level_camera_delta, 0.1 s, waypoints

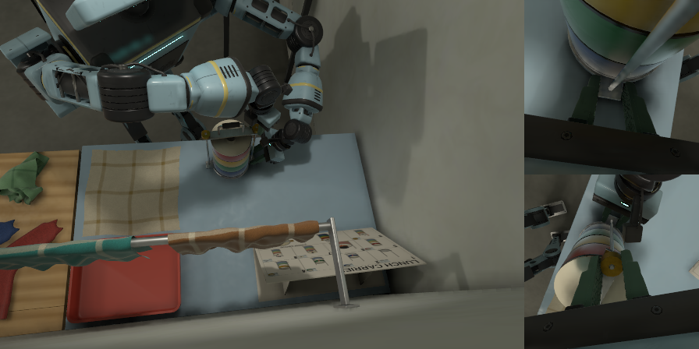R 72 869 487, 1 100 1, 74 0 -68, 23. L 76 1086 488, -63 77 -11, -18 0 98, 28. Base. Camera 1106, 9 93 36, 99 -10 0

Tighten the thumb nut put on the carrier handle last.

R500500500500505500489 L501499500500500500473 B500500500
